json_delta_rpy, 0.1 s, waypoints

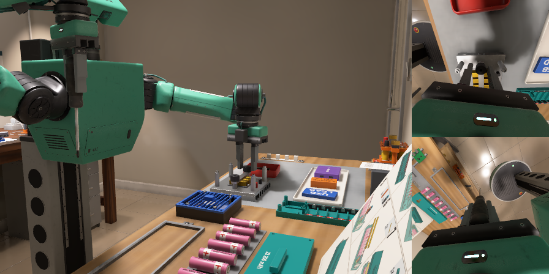R 333 -327 304, -1 0 -100, -95 32 1, 29. L 536 123 64, 0 0 -100, 98 -19 0, 35. Base. Camera 877 -852 309, -43 89 -15, 90 44 -1

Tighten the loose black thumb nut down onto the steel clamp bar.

{"right": {"position": {"x": -0.1, "y": 0.1, "z": 0.8}, "rotation": {"roll": 0.4, "pitch": -0.1, "yaw": 0.3}, "grip": 0.00}, "left": {"position": {"x": 0.0, "y": -0.3, "z": -0.4}, "rotation": {"roll": -0.4, "pitch": -0.1, "yaw": 11.5}}, "base": {"forward": 0.0, "left": 0.1, "turn_left": 0.0}}
